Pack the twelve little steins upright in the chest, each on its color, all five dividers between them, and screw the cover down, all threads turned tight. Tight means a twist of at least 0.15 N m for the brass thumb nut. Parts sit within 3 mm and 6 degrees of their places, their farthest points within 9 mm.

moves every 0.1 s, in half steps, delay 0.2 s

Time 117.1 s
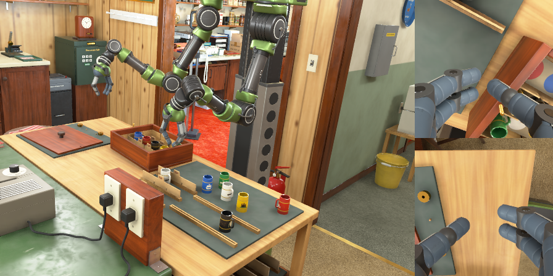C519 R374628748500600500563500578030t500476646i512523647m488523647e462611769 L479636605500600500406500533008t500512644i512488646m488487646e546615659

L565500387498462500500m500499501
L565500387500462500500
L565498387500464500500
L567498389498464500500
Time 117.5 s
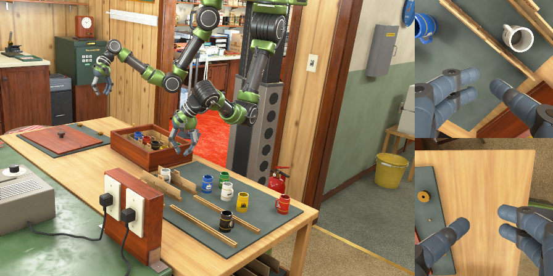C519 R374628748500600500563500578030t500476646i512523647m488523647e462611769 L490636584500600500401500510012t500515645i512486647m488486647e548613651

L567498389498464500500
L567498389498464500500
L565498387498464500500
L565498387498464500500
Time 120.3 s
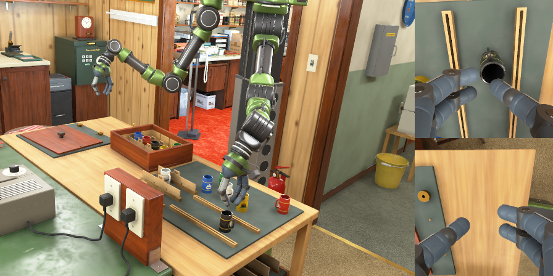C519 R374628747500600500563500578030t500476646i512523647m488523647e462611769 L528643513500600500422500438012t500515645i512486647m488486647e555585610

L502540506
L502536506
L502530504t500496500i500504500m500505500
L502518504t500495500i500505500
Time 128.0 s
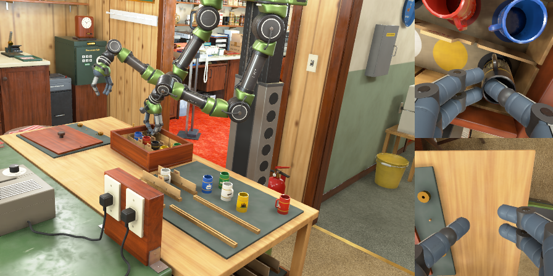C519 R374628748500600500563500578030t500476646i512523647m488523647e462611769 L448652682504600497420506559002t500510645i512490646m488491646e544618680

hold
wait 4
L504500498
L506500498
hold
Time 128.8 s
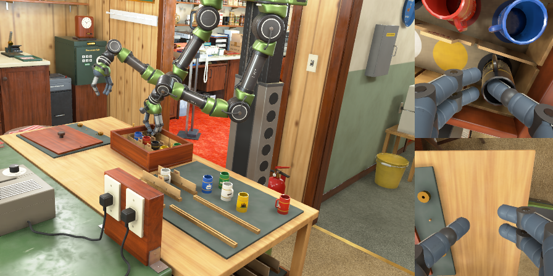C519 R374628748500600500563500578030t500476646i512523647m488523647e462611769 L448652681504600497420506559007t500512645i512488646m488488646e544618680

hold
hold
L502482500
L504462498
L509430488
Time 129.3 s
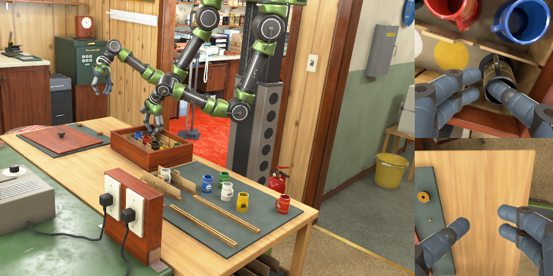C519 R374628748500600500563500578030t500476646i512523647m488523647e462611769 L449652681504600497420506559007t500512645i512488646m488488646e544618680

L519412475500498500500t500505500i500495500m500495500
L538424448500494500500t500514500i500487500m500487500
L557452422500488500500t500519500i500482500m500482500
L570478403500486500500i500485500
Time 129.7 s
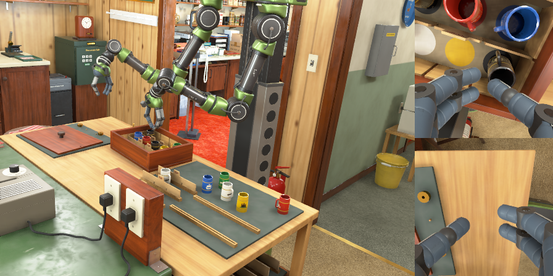C519 R374628748500600500563500578030t500476646i512523647m488523647e462611769 L450640679504600497419505559012t500515645i512486646m488486646e542617679

L575490395500486502500t500508500m500491500
L577498391500486502500
L577500391500486500500
L577500391500486500500
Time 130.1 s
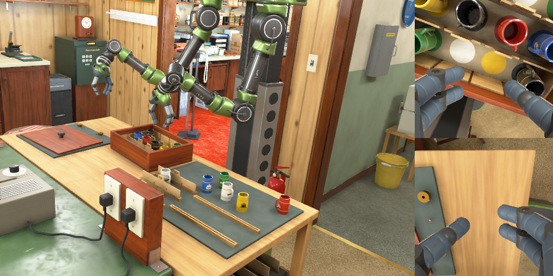C519 R374628748500600500563500578030t500476646i512523647m488523647e462611769 L462636661503600498415504552045t500532645i512470646m488470647e550619677

L577500393500486500500
L577498393498486500500
L577498393498486500500
L577500391500486500500
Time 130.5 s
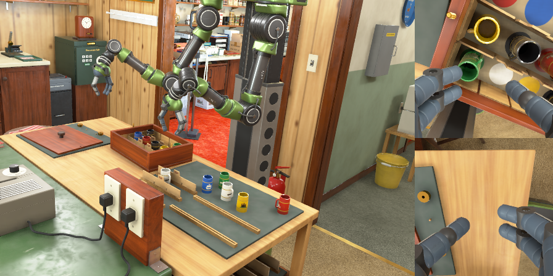C519 R374628748500600500563500578030t500476646i512523647m488523647e462611769 L475636642503600498410503544046t500532645i512469646m488469647e555619675

L577500391500486500500
L577500391500486500500
L577500393498486500500
L577498393498486500500
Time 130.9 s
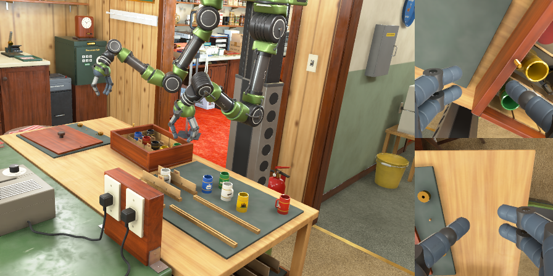C519 R374628748500600500563500578030t500476646i512523647m488523647e462611769 L489636622502600499407502536046t500532645i512469646m488469647e556619672

L577498393500486500500
L577498391500486500500
L577500391500486500500
L577500393498486500500
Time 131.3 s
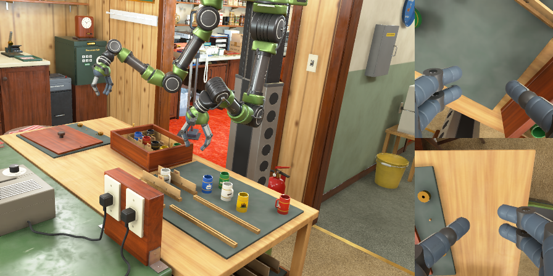C519 R374628748500600500563500578030t500476646i512523647m488523647e462611769 L502636602502600500404502528046t500532645i512469646m488469647e556618664

L577498393498486500500
L577498393498486500500
L577498393500486502500
L575498393500486502500
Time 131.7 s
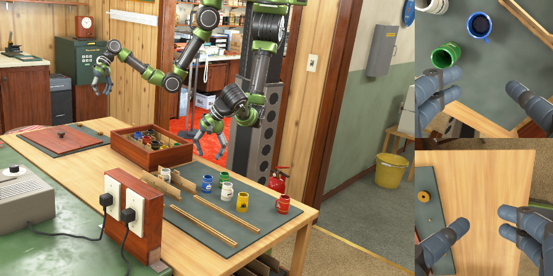C519 R374628748500600500563500578030t500476646i512523647m488523647e462611769 L515636582501600500402501519046t500532645i512469646m488469647e557615653

L575498395500486500500
L575498395498486500500
L575500397498486500500
L570510405498488500500
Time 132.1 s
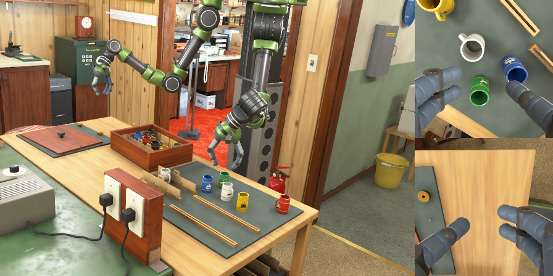C519 R374628747500600500563500578030t500476646i512523647m488523647e462611769 L528636563500600501401500511046t500532645i512469646m488469647e559609639

L560520419498490500500
L540532448
L521536473498496500500
L506526492
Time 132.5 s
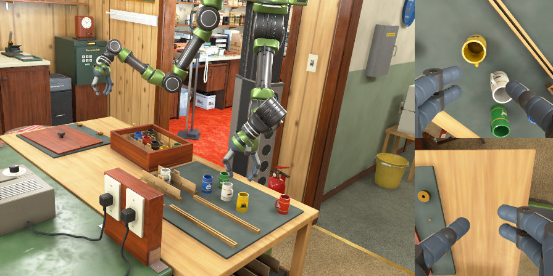C519 R374628747500600500563500578030t500476646i512523647m488523647e462611769 L540639546500600500400500503046t500532645i512469646m488469647e563603628

hold
L500500502
hold
hold
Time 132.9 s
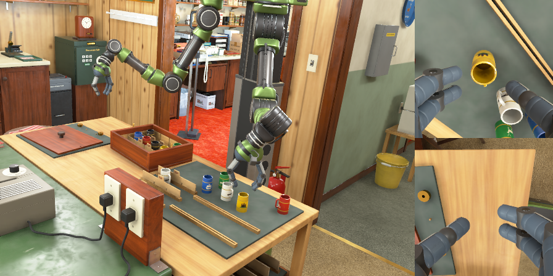C519 R374628747500600500563500578030t500476646i512523647m488523647e462611769 L541643543500600500400500502046t500532645i512469646m488469647e563603628

hold
hold
L500498504
L498498506
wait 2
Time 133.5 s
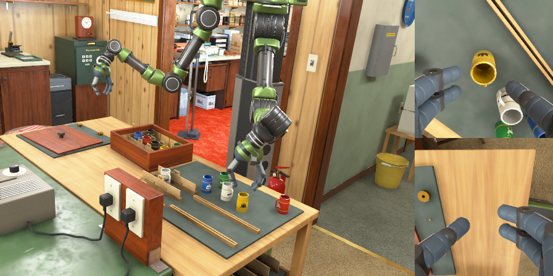C519 R374628747500600500563500578030t500476646i512523647m488523647e462611769 L541643544500600500400500502046t500532645i512469646m488469647e563603628

hold
L502508502
L502520502
L502534502
L502540502
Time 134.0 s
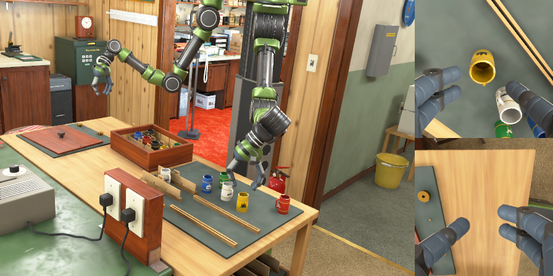C519 R374628747500600500563500578030t500476646i512523647m488523647e462611769 L541644544500600500400500502046t500532645i512469646m488469647e563603629

L502538502
L502532502t500497500i500504500m500504500
L502520500t500496500i500505500m500505500
L502510502m500505500
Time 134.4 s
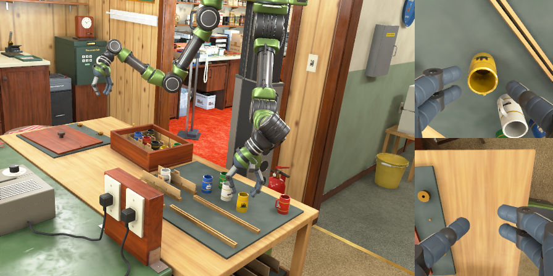C519 R374628747500600500563500578030t500476646i512523647m488523647e462611769 L541651544500600500400500502046t500532645i512469646m488469647e563604630

Lt500496500i500505500m500505500
Lt500496500i500504500m500505500
Lt500496500i500504500m500505500
Lt500496500i500504500m500505500
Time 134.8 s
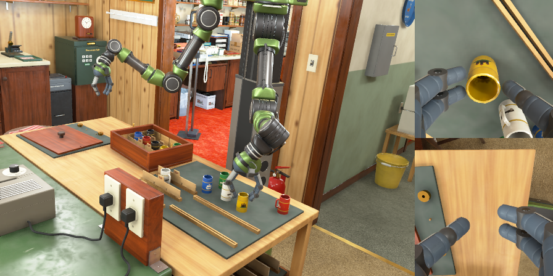C519 R374628747500600500563500578030t500476646i512523647m488523647e462611769 L541653544500600500400500502035t500527645i512475646m488475646e563604630

Lt500496500i500504500m500505500
Lt500500501i500501500m500501500
Lt500495499i500503499m500503499
L500496502t500490497i500507498m500507498
L500482502t500487495i500509497m500509497
L500462502m500509497
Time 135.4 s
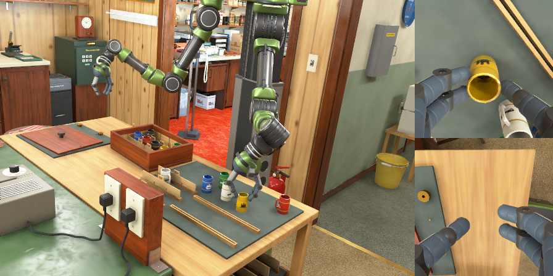C519 R374628747500600500563500578030t500476646i512523647m488523647e462611769 L541653544500600500400500502029t500524646i512478647m488479647e563604630

L502428502t500488496i500511497m500511497
L500402506
L485398527502504500500
L466416555502508500500
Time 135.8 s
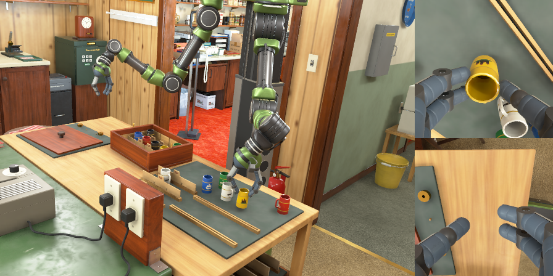C519 R374628747500600500563500578030t500476646i512523647m488523647e462611769 L541645544500600499400500502027t500522644i512478647m488480647e563603629

L446448582502512500500
L436476599500514500500
L429492609500514500500
L427498613500514500500
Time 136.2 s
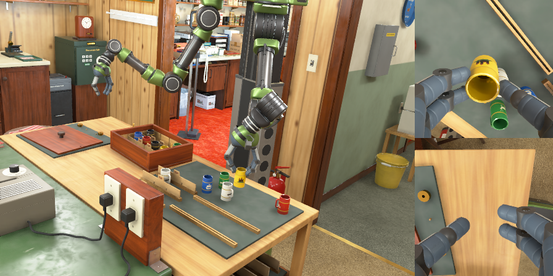C519 R374628747500600500563500578030t500476646i512523647m488523647e462611769 L535632554500600500400500507026t500522644i512478647m488480647e560607635

L427500613502516500500
L427500611502516502500
L427498609502516502500
L429498609502514502500
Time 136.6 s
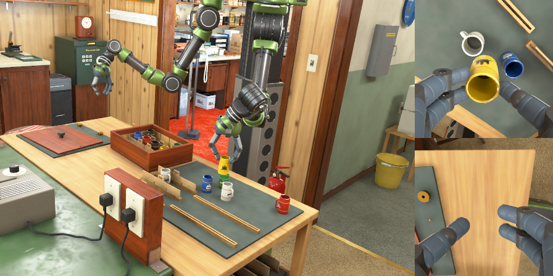C519 R374628748500600500563500578030t500476646i512523647m488523647e462611769 L522632574501600499401501517026t500522644i512478647m488480647e557613648

L429498609502514500500
L429500611502514500500
L427500611500516500500
L429500609500516502500
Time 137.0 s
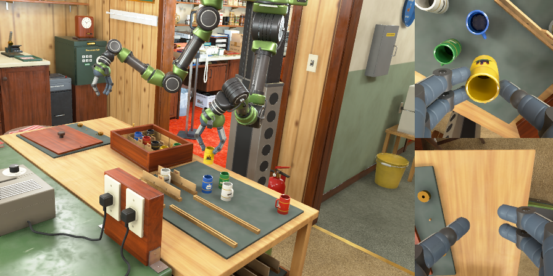C519 R374628748500600500563500578030t500476646i512523647m488523647e462611769 L508631593500600500403500526026t500522644i512478647m488480647e555617660

L429498609500516502500
L429498609502514502500
L429498609502514500500
L429500609502516500500
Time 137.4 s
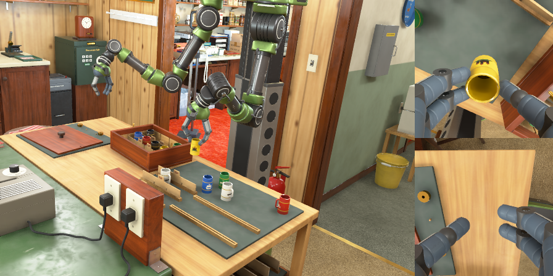C519 R374628748500600500563500578030t500476646i512523647m488523647e462611769 L495632613500600499406500535026t500522644i512478647m488480647e556619669

L429500609502516502500
L429500609500516502500
L429498609500514502500
L429498609502514502500
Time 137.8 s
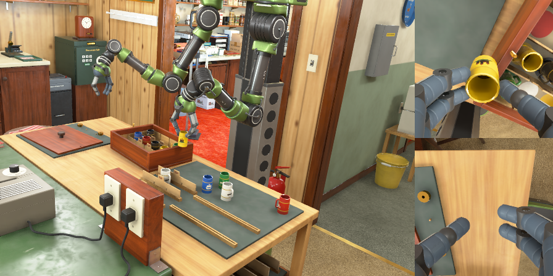C519 R374628748500600500563500578030t500476646i512523647m488523647e462611769 L482632633500600500410500544026t500522644i512478647m488480647e555619674

L427498609502514502500
L429498607502516500500
L431498605500516500500
L436498597502514502500
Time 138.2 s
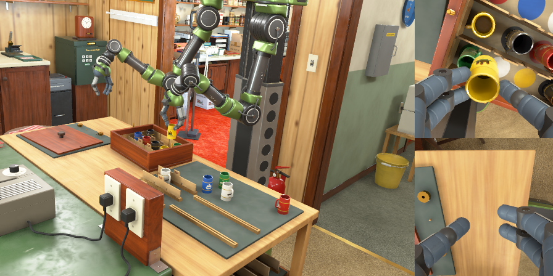C519 R374628748500600500563500578030t500476646i512523647m488523647e462611769 L469632653500600499414500552026t500522644i512478647m488480647e551619676

L451504576502510502500
L468508551502506502500
L485508525
hold
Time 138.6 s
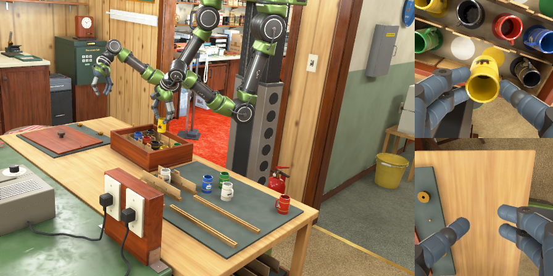C519 R374628748500600500563500578030t500476646i512523647m488523647e462611769 L458632669500600500419501558026t500522644i512478647m488480647e546618678

L502500502
L504498500
hold
Lt500489497i500512496m500511496
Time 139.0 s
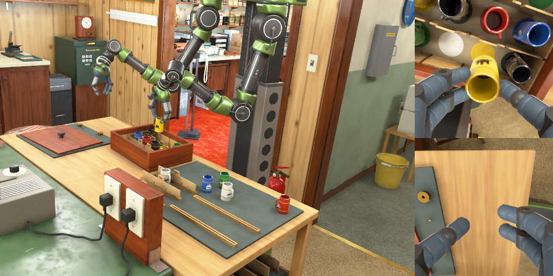C519 R374628748500600500563500578030t500476646i512523647m488523647e462611769 L457633672500600500419500559026t500522644i512478647m488480647e546618678

hold
L504498498
L504500496
hold
L504500498
